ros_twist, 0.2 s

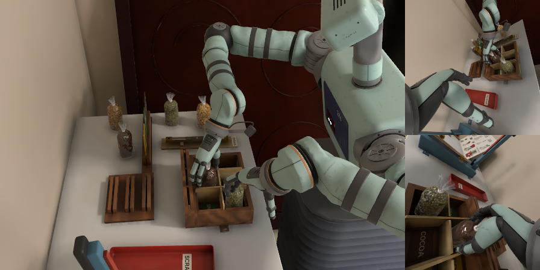R 460 23 84, 0 0 -100, 71 71 0, 58, tips 13 4 105, 18 75 105, 3 75 105. L 396 268 250, 1 0 -100, -71 71 -1, 81, tips 13 10 103, 18 -89 104, 3 -89 106. Base. Camera 545 837 923, -7 -76 -65, -100 9 0

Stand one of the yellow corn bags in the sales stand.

right_twist: {linear: {x: 0.001, y: 0.000, z: 0.132}, angular: {x: 0.00, y: 0.00, z: 0.00}}
right_gripper: {position: 0.058}
right_thumb: {thumb_x: 0.000, thumb_y: 0.000, thumb_z: 0.000}
right_index: {index_x: 0.000, index_y: 0.000, index_z: 0.000}
right_middle: {middle_x: 0.000, middle_y: 0.000, middle_z: 0.000}
left_twist: {linear: {x: 0.000, y: 0.000, z: 0.000}, angular: {x: 0.00, y: 0.00, z: 0.00}}
left_gripper: {position: 0.081}
left_thumb: {thumb_x: 0.000, thumb_y: 0.000, thumb_z: 0.000}
left_index: {index_x: 0.000, index_y: 0.000, index_z: 0.000}
left_middle: {middle_x: 0.000, middle_y: 0.000, middle_z: 0.000}
cmd_vel: {linear: {x: 0.000, y: 0.000}, angular: {z: 0.00}}
